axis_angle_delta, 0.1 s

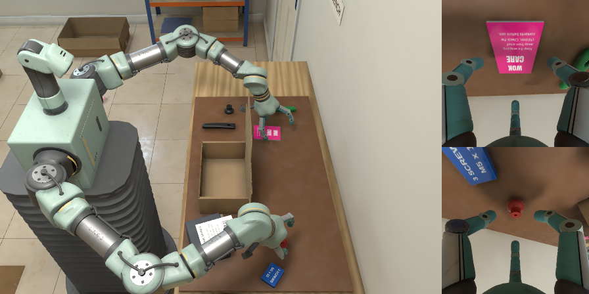R 667 -244 85, 37 33 -87, -23 94 26, 74, tips 0 -45 146, 39 22 146, -39 22 147. L 696 247 61, 36 -3 -93, -39 90 -18, 116, tips 0 66 147, 57 -33 147, -57 -33 147. Base. Camera 516 -794 1077, -2 67 -74, 100 1 -2

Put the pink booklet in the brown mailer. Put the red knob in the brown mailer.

right position: 0.1 0.0 -0.5; gripper: 7.1; thumb: 0.0 0.4 0.0; index: -0.3 -0.2 0.0; middle: 0.4 -0.2 0.0
left position: 0.0 0.0 -0.3; gripper: 11.3; thumb: 0.0 -0.5 0.0; index: -0.4 0.2 0.0; middle: 0.4 0.2 0.0
base: 0.0 0.0 0.0
